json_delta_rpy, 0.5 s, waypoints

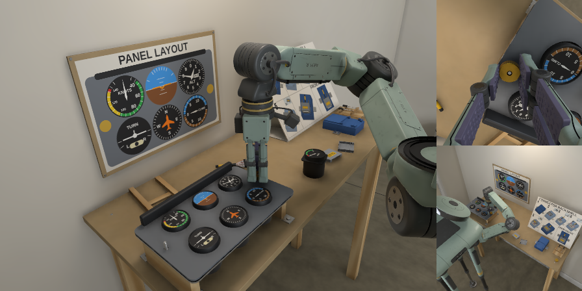R 540 80 101, 0 0 -100, -51 86 0, 24. Base. Camera 198 537 459, 64 -63 -45, -72 -68 -7

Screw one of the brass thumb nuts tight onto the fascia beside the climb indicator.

{"arm": {"position": {"x": -1.1, "y": 0.1, "z": 0.0}, "rotation": {"roll": -0.3, "pitch": 0.0, "yaw": -69.6}, "grip": 0.15}, "base": {"forward": -0.1, "left": 0.0, "turn_left": 0.0}}
